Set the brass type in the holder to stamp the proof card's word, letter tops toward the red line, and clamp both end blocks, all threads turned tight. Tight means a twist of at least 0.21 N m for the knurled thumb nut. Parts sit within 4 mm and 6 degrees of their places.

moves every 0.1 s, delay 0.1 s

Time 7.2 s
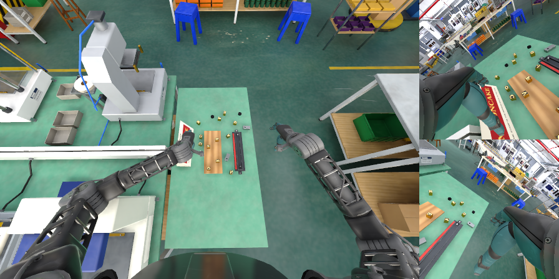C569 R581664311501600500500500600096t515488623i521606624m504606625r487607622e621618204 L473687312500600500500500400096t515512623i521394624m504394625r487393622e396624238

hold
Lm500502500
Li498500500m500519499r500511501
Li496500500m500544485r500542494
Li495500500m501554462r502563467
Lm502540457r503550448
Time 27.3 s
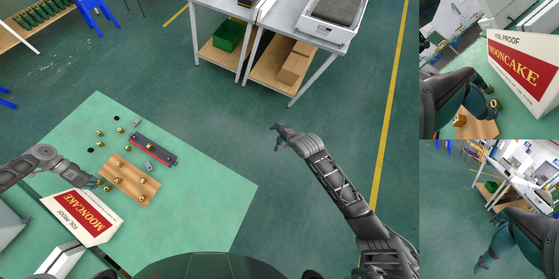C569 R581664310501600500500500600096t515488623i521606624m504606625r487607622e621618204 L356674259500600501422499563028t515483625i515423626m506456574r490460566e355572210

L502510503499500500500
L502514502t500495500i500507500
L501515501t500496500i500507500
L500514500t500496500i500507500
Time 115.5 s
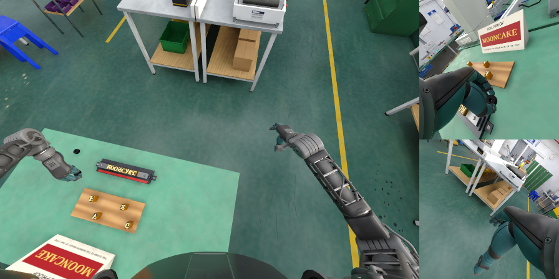C569 R581664311501600500500500600096t515488623i521606624m504606625r487607622e621618204 L340668270499600500436500577019t514472624i525438626m506437625r490457556e358576222

L532506522500481500500
L524508516500486499500e503501506
L513510508500492499500e502502508
L504510503
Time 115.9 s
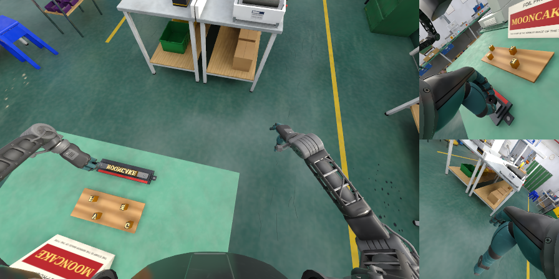C569 R581664311501600500500500600096t515488623i521606624m504606625r487607622e621618204 L354670279500600499417500556019t514472624i525438626m506437625r490457556e359578225

L500507501
L500503500
L500501500t503484495i497511496r500499499
hold
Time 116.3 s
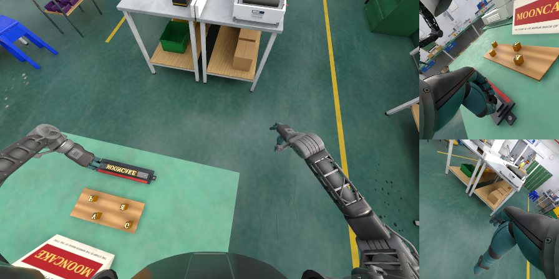C569 R581663310501600500500500600096t515488623i521606624m504606625r487607622e621618204 L355672280500600500416500554019t514472624i525438626m506437625r490457556e360578226

hold
L500501500
L500503500499500501500
L500505500498501501500
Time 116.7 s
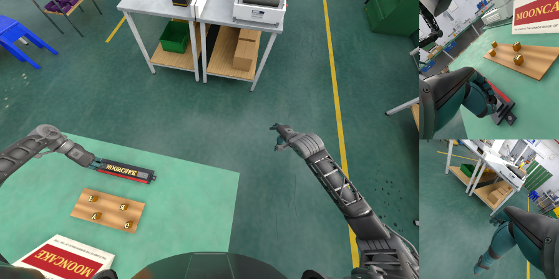C569 R581663310501600500500500600096t515488623i521606624m504606625r487607622e621618204 L355672280500600500416500554020t515473624i523438626m505437624r490457555e360578226

L501506500
L501505500
L499505500
L499503500
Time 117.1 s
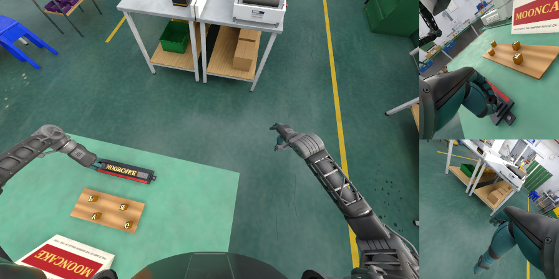C569 R581663311501600500500500600096t515488623i521606624m504606625r487607622e621618204 L356675280499600498416500554020t515473624i523438626m505437624r490457555e361579228

hold
hold
hold
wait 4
L499500500500522500500
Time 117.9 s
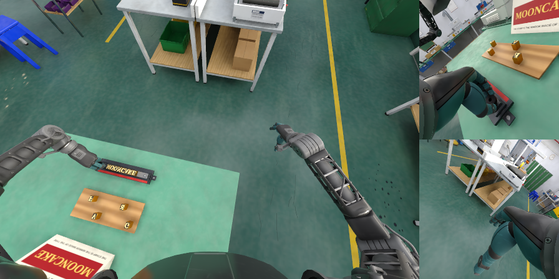C569 R581664310501600500500500600096t515488623i521606624m504606625r487607622e621618204 L356675280499600498416501554020t515472624i523438626m505437624r490457555e361580228

L499500500500545500500
L499500501500554500500
L499500501500555500500t501484496m501506498
L499500501500555500500
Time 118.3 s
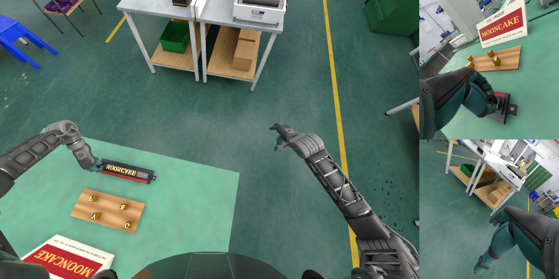C569 R581663310501600500500500600096t515488623i521606624m504606625r487607622e621618204 L355675280498600499463500593020t515472624i523438626m505437624r490457555e362580232

L499500501500551500500
L499498501500533500500
L499496501
hold
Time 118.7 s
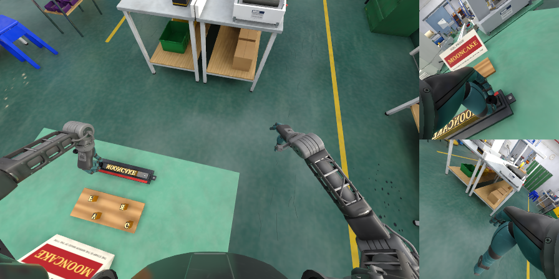C569 R581663310501600500500500600096t515488623i521606624m504606625r487607622e621618204 L355675280498600500521500598020t514472624i523438626m506437625r490457555e362578231

hold
L500497502496500500500t501488497i499509497m500505498
L501497502492500500500t500496499i500503499m500502499
L502498502494500500500t500501500i500499500m500499500
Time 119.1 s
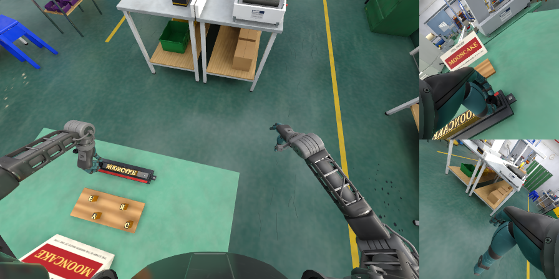C569 R581663310501600500500500600096t515488623i521606624m504606625r487607622e621618204 L355675280498600496521504598020t514473624i524438626m506436625r490457555e362579232

L502499501t500503500i499497500m500497500
L505500499t500505500i499496500m500496500
L510502498
L513504497t500501500e500498501
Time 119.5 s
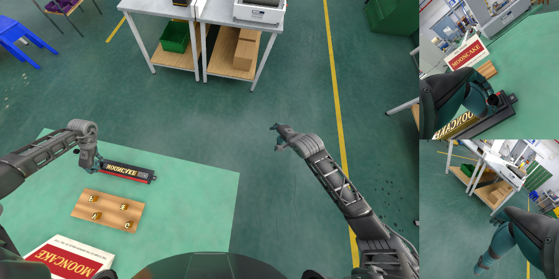C569 R581664310501600500500500600096t515488623i521606624m504606625r487607622e621618204 L357675280498600493521507597029t514476624i523433626m507433625r490457555e363580235

L512504498
L502502508i500498500r500501503
L491501517t500499500r500503506
L480501514m500499500r500503506
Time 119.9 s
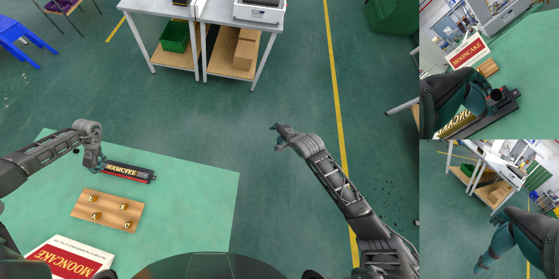C569 R581663310501600500500500600096t515488623i521606624m504606625r487607622e621618204 L360676281498600492521508597032t514477624i523428626m507431625r490457557e364579236

L472500505i501506499r500501505
L477499493i500509498
L489499484i500503499m500506498
L507500480m500502499r500500501
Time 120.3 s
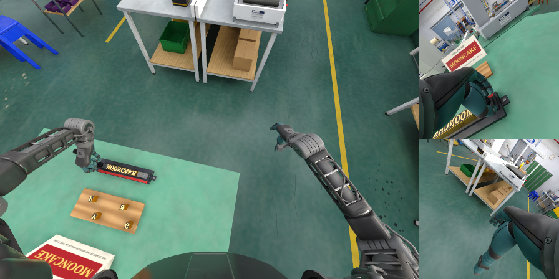C569 R581663311501600500500500600096t515488623i521606624m504606625r487607622e622618204 L351676281499600493521507597030t515476624i524432625m506430625r490459563e365580237

L520501484i500499500r500501502
L526500497t498497500
L526502507t492493499r500500501
L511502515t494491499
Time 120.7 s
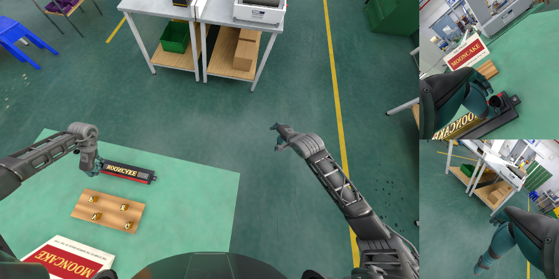C569 R581663311501600500500500600096t515488623i521606624m504606625r487607622e622618204 L359675278498600493521507597033t517479625i523431625m506431625r490460565e362579233

L492500521t499498500
L478499515r500500501
L473499505t501501500
L478499494t501501500i500508500m500503500
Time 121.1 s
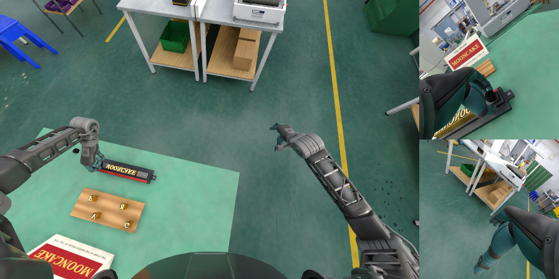C569 R581663310501600500500500600096t515488623i521606624m504606625r487607622e621618204 L355676283499600492521508597033t514475625i524428625m506426626r490460566e365581238

L489499484i500502500m500506499
L507500479m500502500
L521501484i500499500
L527501498
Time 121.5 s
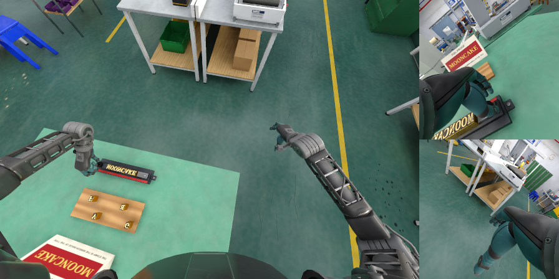C569 R581663310501600500500500600096t515488623i521606624m504606625r487607622e622618204 L353675277498600493521507598033t521480625i524432625m506431625r490460566e363579233

L526502508t492494499e506501513
L513502515t491491498
L493500521t498497499
L478499515
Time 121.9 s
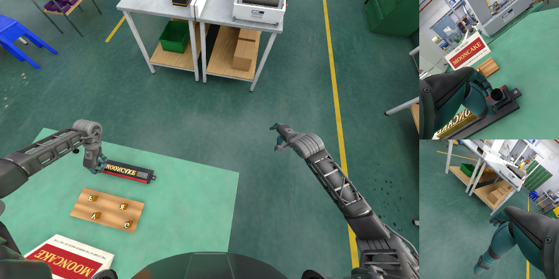C569 R581664310501600500500500600096t515488623i521606624m504606625r487607622e621618204 L360676281498600493521508597030t514475624i523429626m506431625r490460566e364580236

L472499506t501501501
L478499494i500507499
L490499484
L507500479i500501500
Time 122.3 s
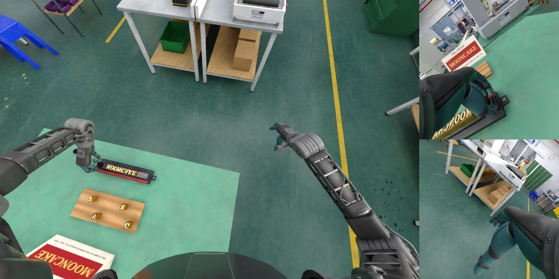C569 R581664311501600500500500600096t515488623i521606624m504606625r487607622e621618204 L351676281499600493521507597030t514475625i524431625m506430626r490460566e365581237

L521501483i500499500
L527501497
L526502507t492493498
L511502515t493491498
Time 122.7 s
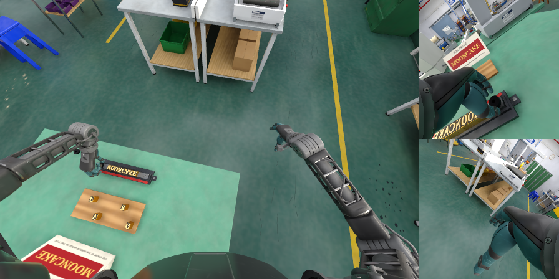C569 R581664311501600500500500600096t515488623i521606624m504606625r487607622e621618204 L359676278498600493521507597033t517479625i524431625m506431625r490460566e363579233

L492500522t499498499
L479499516
L473499505i500506499
L478499493i500508499
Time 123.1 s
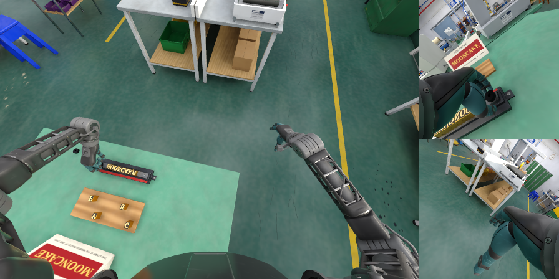C569 R581664310501600500500500600096t515488623i521606624m504606625r487607622e621618204 L355677283499600492521508597033t514475624i524427626m506426626r490460566e365581239

L489499484i500502500
L507500480
L521501484i500499500
L527501497
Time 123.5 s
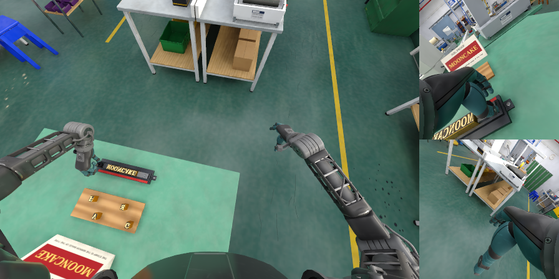C569 R581664311501600500500500600096t515488623i521606624m504606625r487607622e622618204 L353676277498600494521507598033t520479625i524431625m506431625r490460566e363580233

L526502507t492494500
L512502515t493491499
L493500522t499498500
L478499516
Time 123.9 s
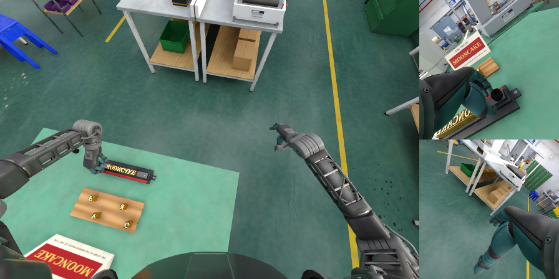C569 R581664310501600500500500600096t515488623i521606624m504606625r487607622e621618204 L360677281498600493521508597030t514475624i524429626m506431625r490460566e364581236

L473499505i500506499
L478499493t501501500i500508499e495495493
L489499483i500502500e491492486
L507500480500500500500e491493484
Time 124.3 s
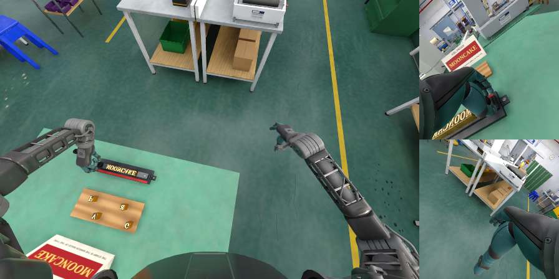C569 R581663311501600500500500600096t515488623i521606624m504606625r487607622e621618204 L351676281498600493521507597029t515475624i524432625m506430626r490460566e365581237

L521501484i500499500e494495488
L527501497e500499500
L527502505t492494499
L517502506t492491499
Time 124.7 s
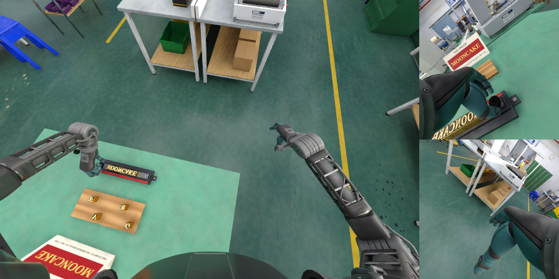C569 R581663311501600500500500600096t515488623i521606624m504606625r487607622e622618204 L359676278498600493521507598034t517480625i524431625m506431625r490460566e363579233

L505500505t498497500
Lt501500500
hold
Lt501501500
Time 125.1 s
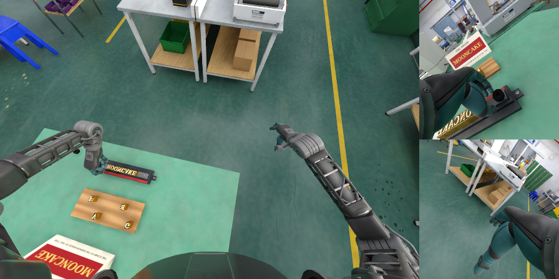C569 R581664311501600500500500600096t515488623i521606624m504606625r487607622e621618204 L361676279498600493521508597029t515475624i524431625m506431625r490460566e364580236

hold
L499500502
L494500510
L488499518
